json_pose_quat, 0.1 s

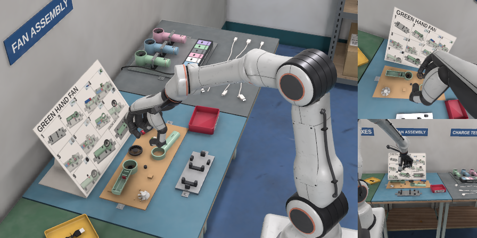R 584 -231 950, 2 16 -99, 92 -40 -4, 24, tips 24 35 154, 24 98 156, 9 62 105, -14 57 94, -30 56 85. Base. Camera 152 858 2018, 22 -73 -64, -96 -26 -2
{"arm": {"position": [0.584, -0.231, 0.950], "rotation": [0.062, -0.835, -0.545, -0.055], "gripper": 0.024, "thumb": [0.024, 0.035, 0.154], "index": [0.024, 0.098, 0.156], "middle": [0.009, 0.062, 0.105], "ring": [-0.014, 0.057, 0.094], "little": [-0.030, 0.056, 0.085]}, "base": [0.000, 0.000, 0.000]}

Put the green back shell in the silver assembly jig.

{"arm": {"position": [0.607, -0.213, 0.917], "rotation": [0.037, -0.796, -0.603, -0.041], "thumb": [0.024, 0.035, 0.155], "index": [0.024, 0.099, 0.156], "middle": [0.009, 0.062, 0.106], "ring": [-0.014, 0.057, 0.093]}}
